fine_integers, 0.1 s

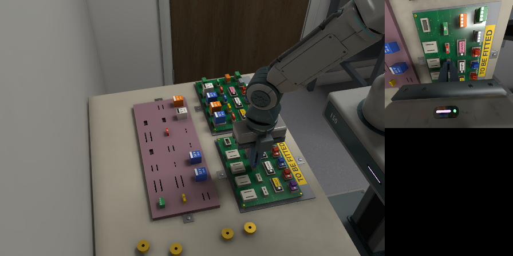R 438 33 32, -1 1 -100, -100 0 1, 4. Base. Camera 711 566 730, -15 -69 -71, -98 22 0
43762,3262,3244,22222,-22200,-134,397,0,0,0

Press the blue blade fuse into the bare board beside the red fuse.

43757,3269,1622,22223,-22197,-129,0,5,1,-2
